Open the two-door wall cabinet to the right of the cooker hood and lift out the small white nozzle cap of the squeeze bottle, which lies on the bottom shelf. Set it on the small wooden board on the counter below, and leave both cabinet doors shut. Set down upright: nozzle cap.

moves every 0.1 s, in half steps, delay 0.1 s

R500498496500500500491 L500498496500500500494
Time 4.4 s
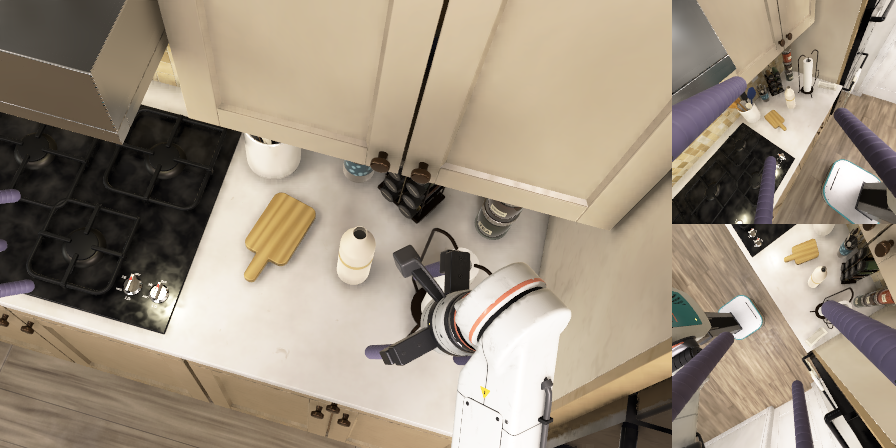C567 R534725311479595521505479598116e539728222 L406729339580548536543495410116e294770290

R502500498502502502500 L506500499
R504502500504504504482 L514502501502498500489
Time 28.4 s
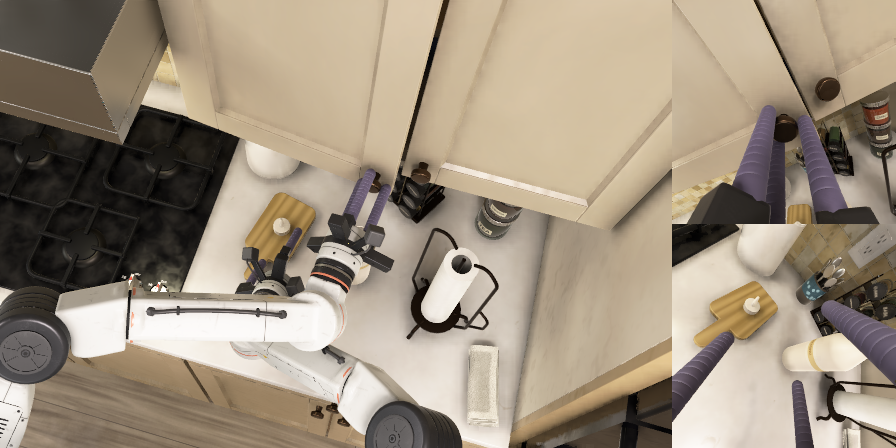C567 R493855383525559577518419556116e537762278 L527767386535501594590526466032e406750312

L509494537502488500500
L504494522502492500500
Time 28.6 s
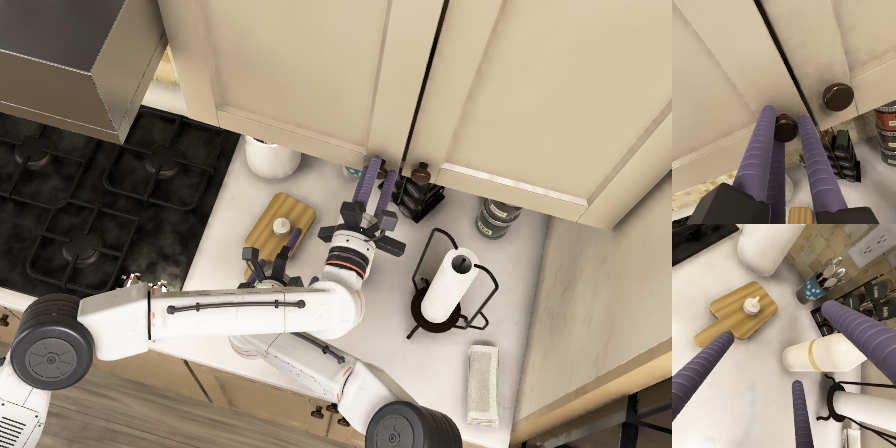C567 R493855383525559577518419556116e537762278 L529767392529501596593526472032e413754311

L499494506
L498494502504500500500
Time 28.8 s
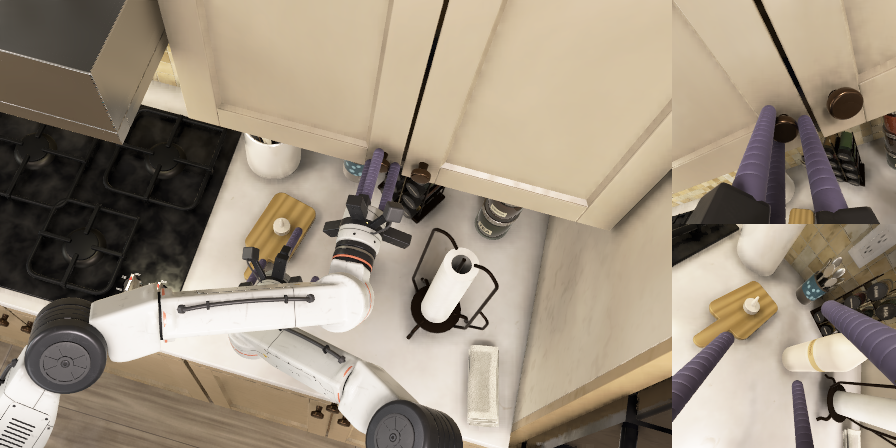C567 R493855383525559577518419556116e537762278 L530767394526501597593526474032e416756310

hold
hold
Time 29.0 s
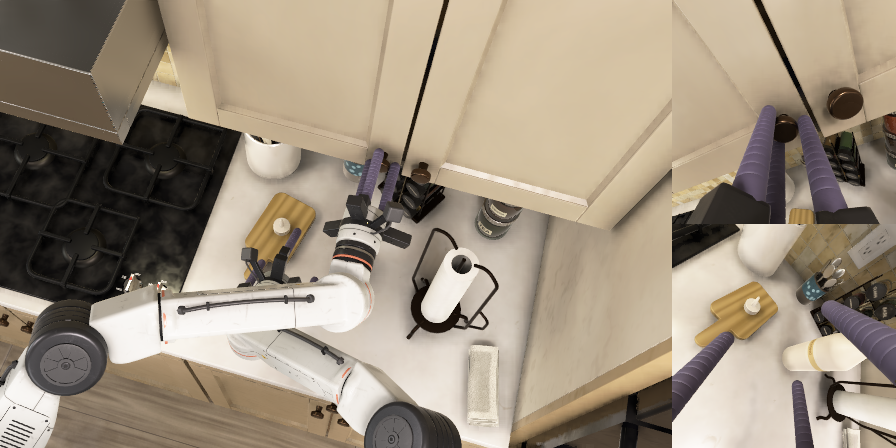C567 R492854382525559577518419556116e537762278 L530767394526501597593526475032e417757310

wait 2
R496498500
R494498501
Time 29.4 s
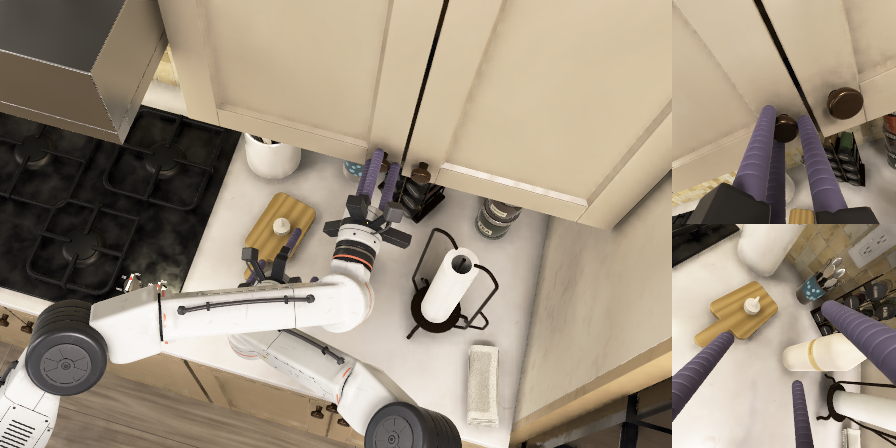C567 R492855382525559577518419556116e537762278 L530767394526501597593526475032e417757310

hold
hold
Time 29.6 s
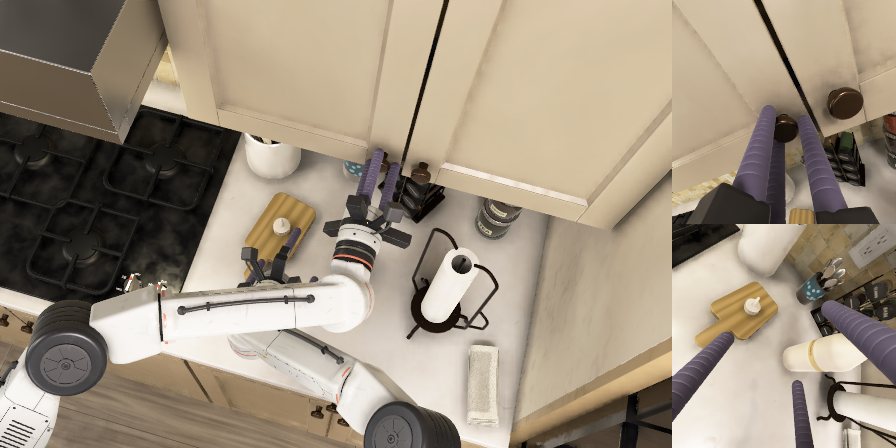C567 R492855383525559577518419556116e536762279 L530767394526501597593526475032e417757310

L498494502502500500518
hold
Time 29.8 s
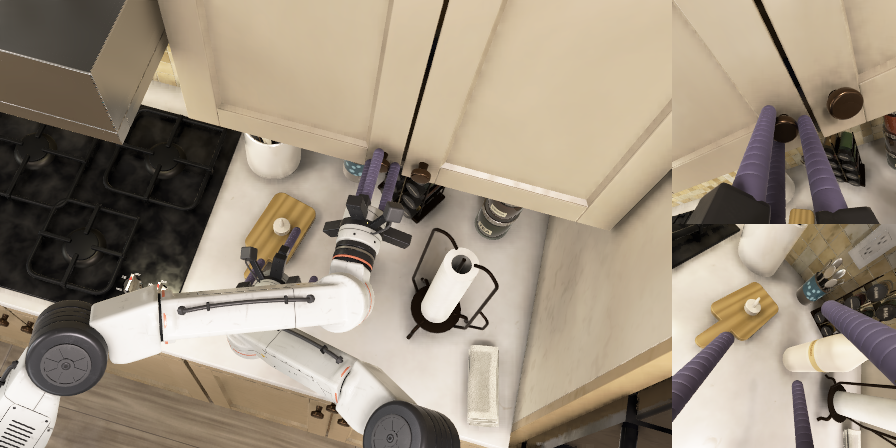C567 R492855383525559577518419556116e536762279 L530767394526501597593526475032e417757310

hold
L496502496502500500500
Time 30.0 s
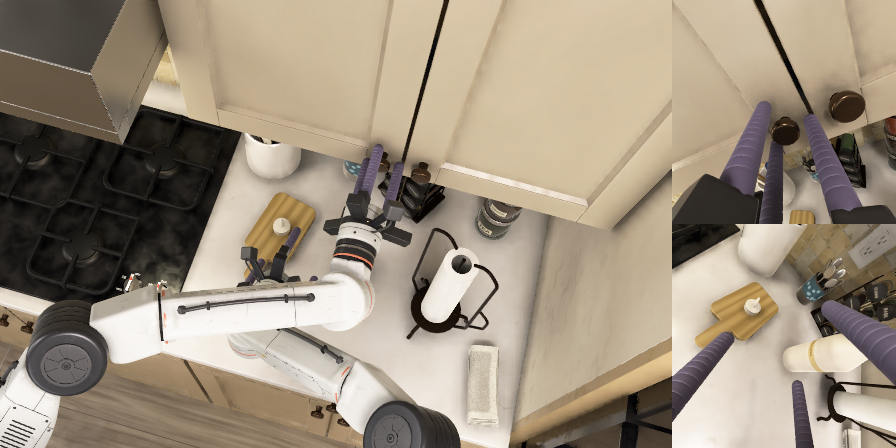C567 R492855383525559577518419556116e536762279 L530766394526501597593526475050e417757310

hold
L493496491
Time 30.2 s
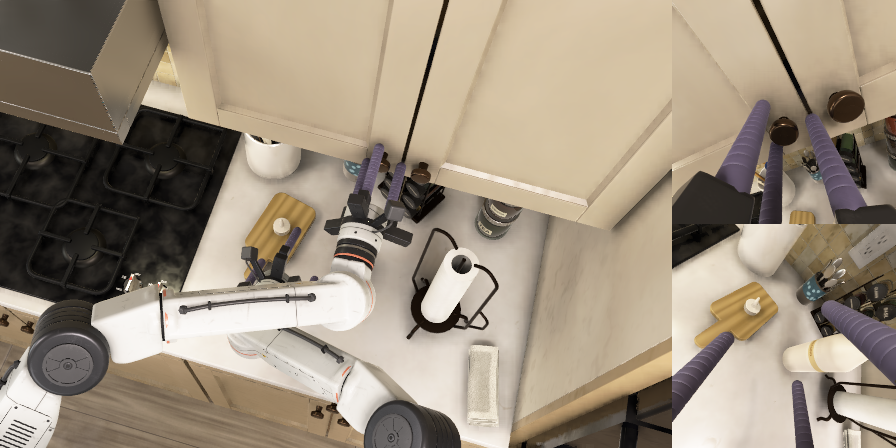C567 R492855383525559577518419556116e536762279 L530766394526500597593526475050e417757310

L491494485500500500511
L486490475
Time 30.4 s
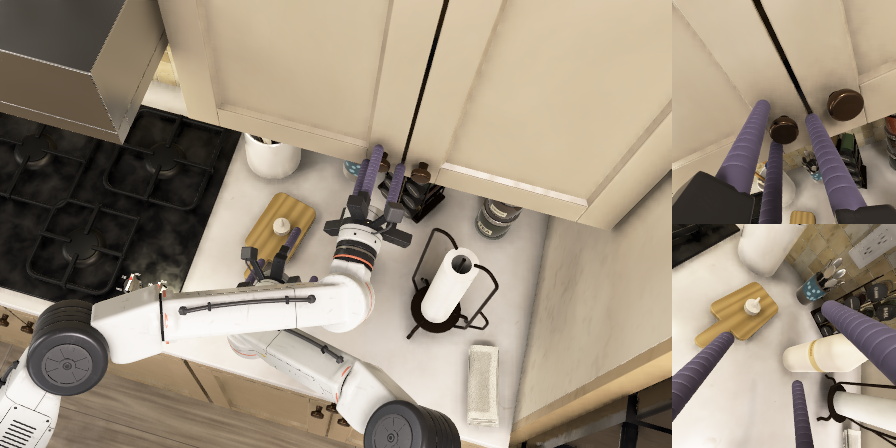C567 R492855383525559577518419556116e536762279 L530766394526500597593526475050e417757309

L479484462500500500528
L462478456
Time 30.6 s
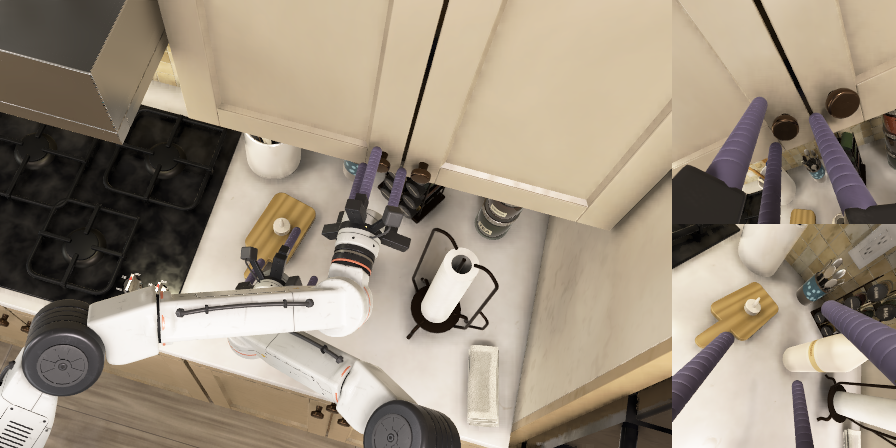C567 R492855383525559577518419556116e536762279 L529766391526500597593526475061e416755309

L443474459500500500520
L422472471
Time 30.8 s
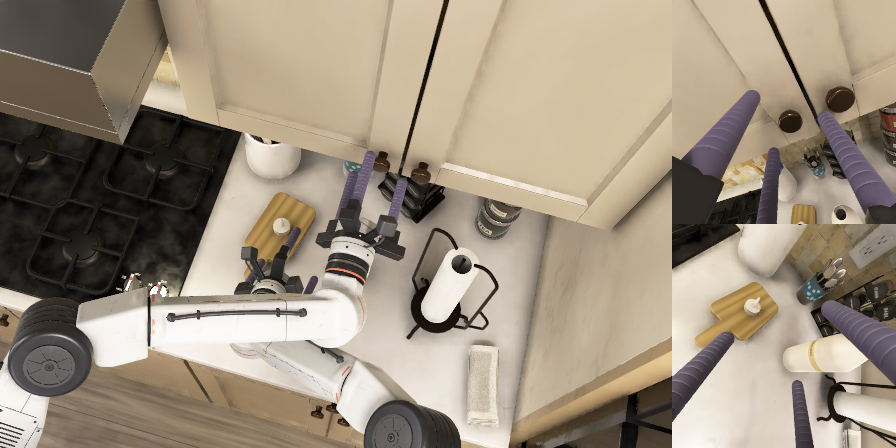C567 R492855383525559577518419556116e536762279 L525764386526500596593526475079e412750308

L405470481498498500520
L394468491
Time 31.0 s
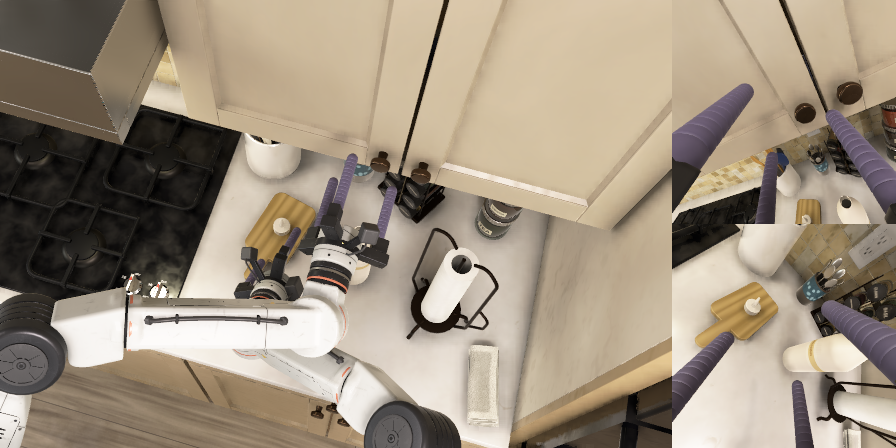C567 R492855383525559577518419556116e536762279 L518761383527500596593526475097e404745308

L392468492500500500500
L400470493e408470498
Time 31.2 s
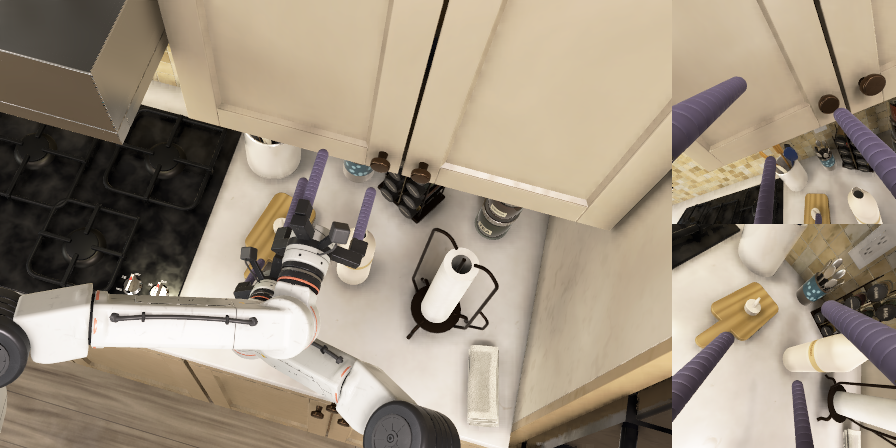C567 R492855383525559577518419556116e536762279 L506758382526500597593526475115e393740308

L410472492
L430478494
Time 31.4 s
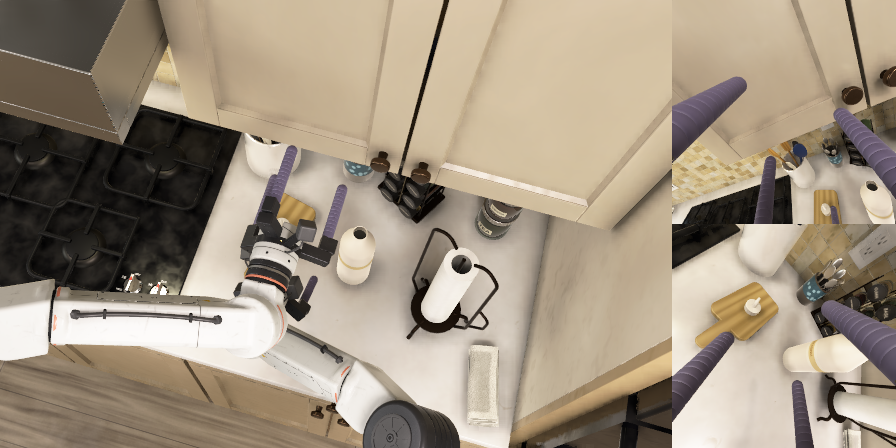C567 R492855383525559577518419556116e536762279 L495755381527500596593526474115e382736308

L454486496
L476492498
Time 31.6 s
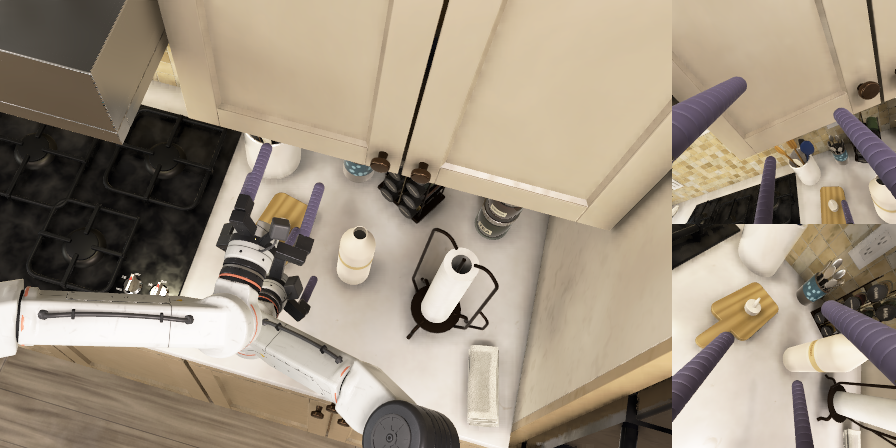C567 R492855383525559577518419556116e536762279 L487752381527500596593526474115e375734307

L490496499
hold
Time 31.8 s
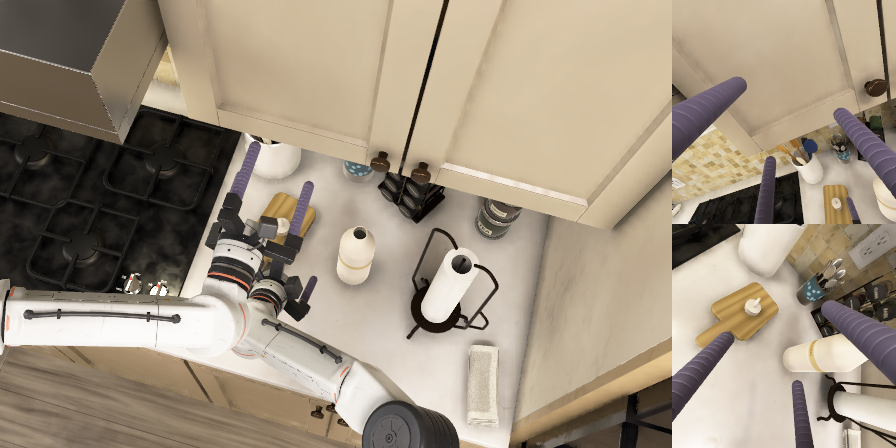C567 R492855383525559577518419556116e536762279 L485751381526500596593526474115e372734307

hold
hold
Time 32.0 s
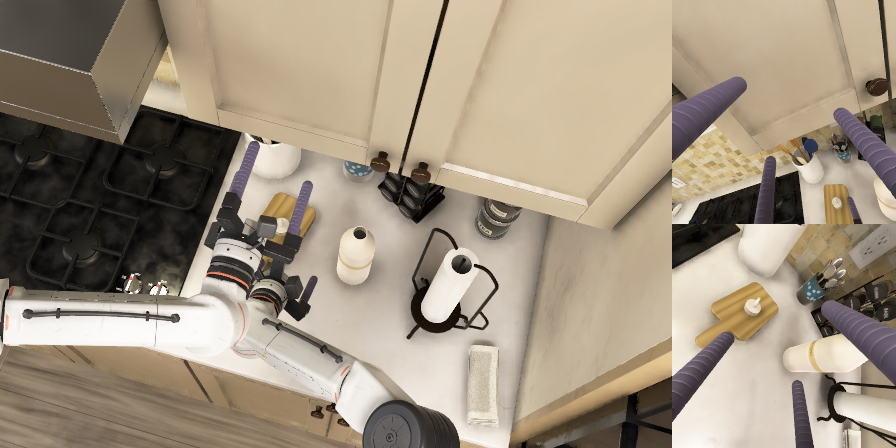C567 R492855383525559577518419556116e536762279 L484751381526500596593526475115e371734307

hold
hold
L498500498
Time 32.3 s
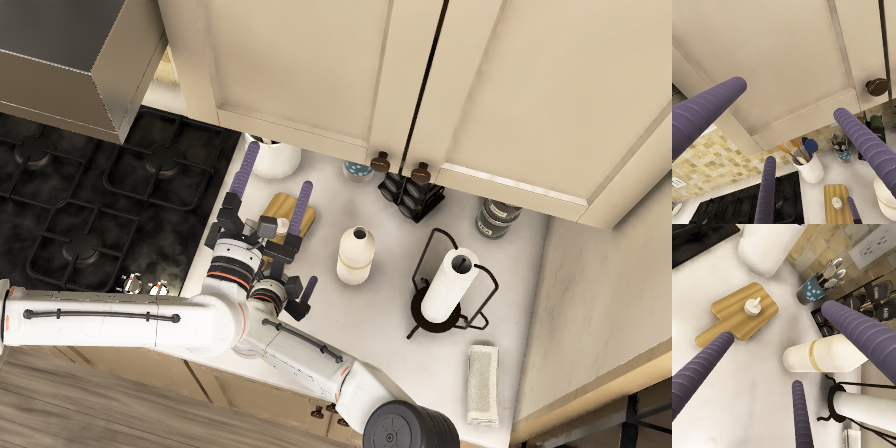C567 R492855383525559577518419556116e536762279 L484751381526500597593526475115e372734307

hold
hold
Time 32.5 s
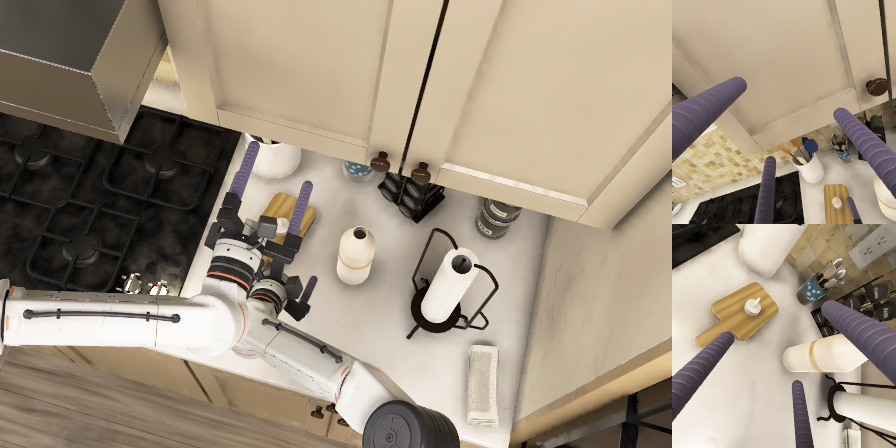C567 R492855383525559577518419556116e536762279 L484752381526500597593526475115e372734307

hold
hold
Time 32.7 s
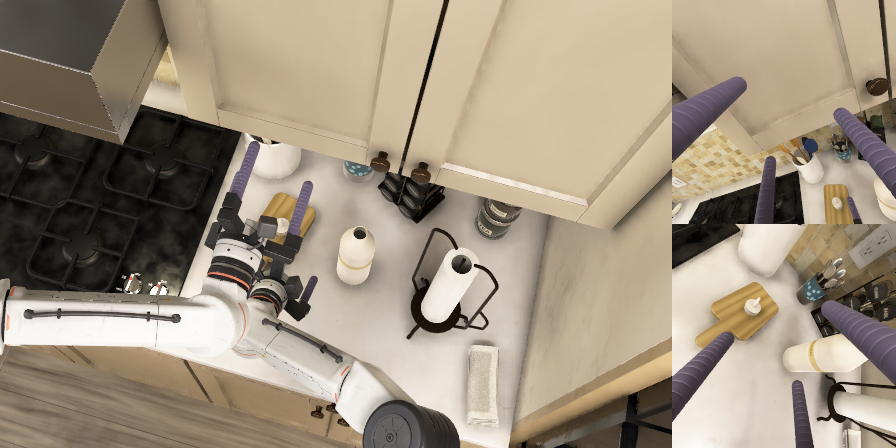C567 R492855383525559577518419556116e536762279 L485752381526500597593526475115e372734307

hold
L498498498
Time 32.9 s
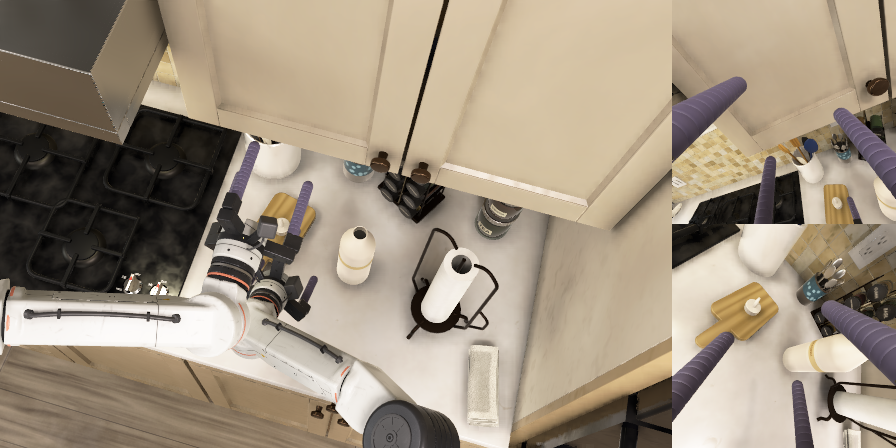C567 R492855383525559577518419556116e536762279 L484752381526500597593526475115e372734307

hold
hold
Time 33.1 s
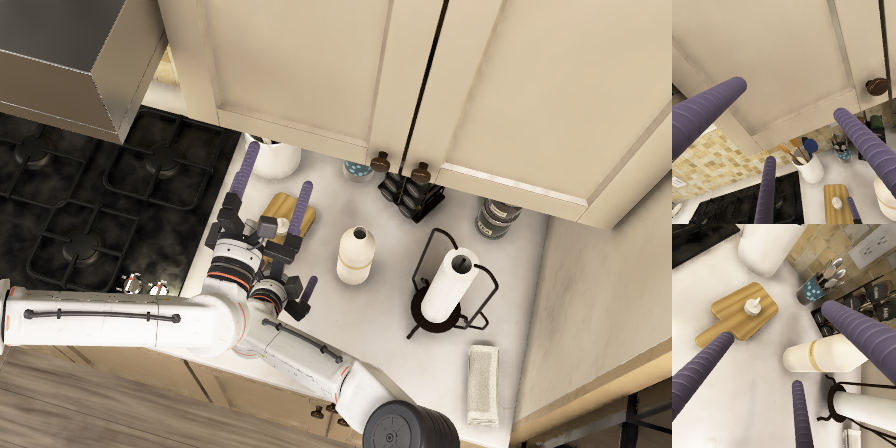C567 R492855383525559577518419556116e536762279 L485752381526500597593526475115e372734307

hold
hold
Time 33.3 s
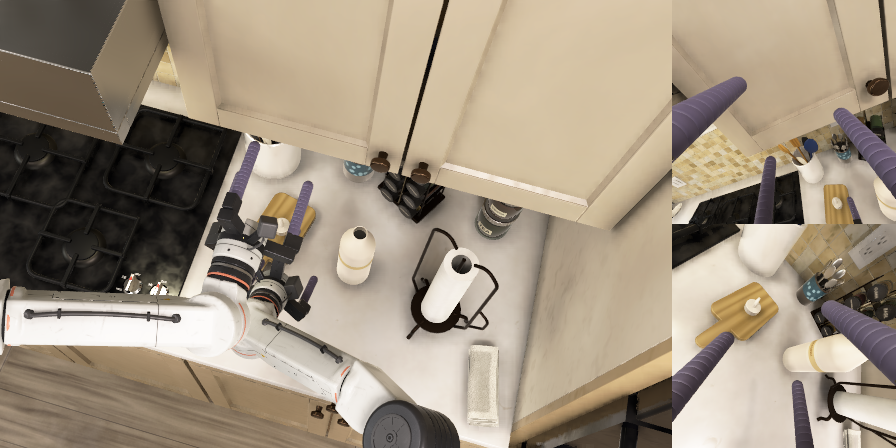C567 R492855383525559577518419556116e536762279 L485752381526500597593526475115e372734307

done
